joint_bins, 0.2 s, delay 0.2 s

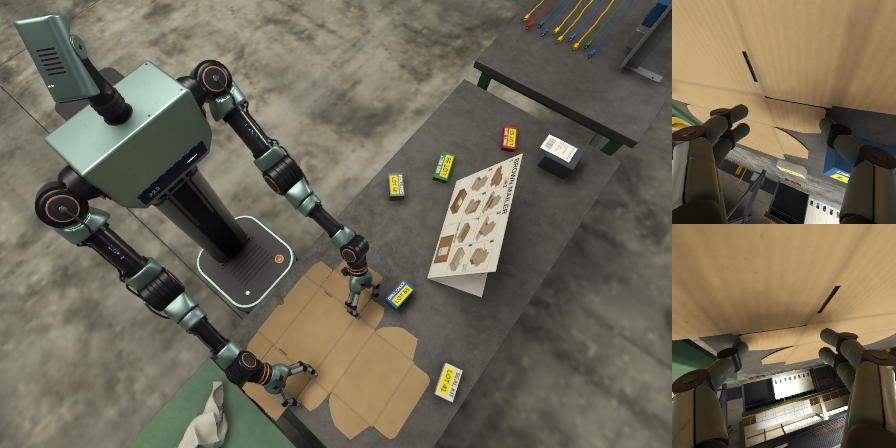R joints 34 3 40 34 -35 -120, 730 -206 826, 66 27 -70, -21 96 18, 79, tips 0 -49 146, 12 47 147, -12 47 147. L joints 42 -4 32 25 -46 -105, 718 116 835, 47 -36 -80, 15 93 -33, 78, tips 0 49 145, 12 -47 147, -12 -47 147. Torso joints 805. Base. Camera 860 -93 2093, -30 28 -91, 76 64 -6

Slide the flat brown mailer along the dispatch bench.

113 128 152 121 120 137 161 128 128 128 128 128 128 128 128 128 111 127 158 121 116 135 159 128 128 128 128 128 128 128 128 128 128 128 128 128
